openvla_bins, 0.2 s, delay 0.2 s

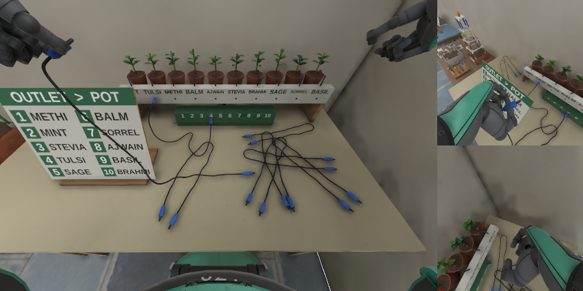R 379 -240 377, -47 12 87, 87 25 43, 14, tips 17 27 106, 17 68 108, 6 43 74, -10 40 66, -21 39 60. L -247 -143 245, 39 30 87, 86 21 -46, 0, tips 19 -38 105, 19 -60 107, 7 -45 63, -10 -43 55, -22 -42 51. Base. Head 0 43. Camera 490, 0 -64 -77

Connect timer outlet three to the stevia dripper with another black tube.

128 129 128 128 128 128 38 128 128 128 128 128 128 128 128 128 128 128 128 128 128 128 122 138 139 121 125 133 0 128 130 130 128 126 130 128 128 128 127 127 128 128 128 128 128 128 128 128 128
